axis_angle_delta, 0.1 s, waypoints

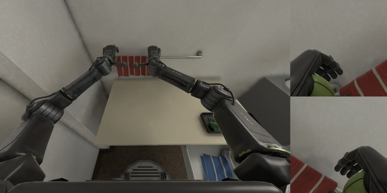R 738 -36 1045, 77 -1 -64, 64 -1 77, 40, tips 15 19 124, 21 74 125, 4 74 125, -12 75 122, -28 76 109. L 742 190 1048, 77 -1 -64, -64 1 -77, 39, tips 15 -20 125, 21 -74 125, 4 -74 126, -12 -74 122, -27 -77 109. Base. Head 0 49. Camera 103 1 1358, 66 0 -75, 0 -100 0

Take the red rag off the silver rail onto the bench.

right position: 0.7 0.1 -0.6; rotation: -0.14 -0.36 0.92 0.9; thumb: 0.0 0.0 0.0; index: 0.0 0.0 0.0; middle: 0.0 0.0 0.0; ring: 0.0 0.0 0.0; little: 0.0 0.0 0.0
left position: 0.7 0.1 -0.7; rotation: -0.01 -0.32 0.95 0.6; gripper: 3.9; thumb: 0.0 0.0 0.0; middle: 0.0 0.0 0.0; little: 0.0 0.0 0.0
base: 0.0 0.0 0.0
